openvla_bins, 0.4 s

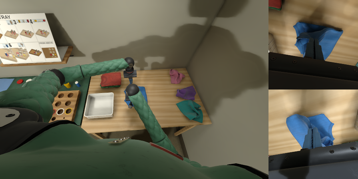R -6 95 857, 2 43 90, -100 4 1, 2. L -29 -72 968, 7 66 75, 100 -7 -2, 2. Base. Camera 1679, 0 -55 -84

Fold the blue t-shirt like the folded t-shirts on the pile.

175 111 107 128 117 133 2 175 111 106 128 119 135 0 128 128 128
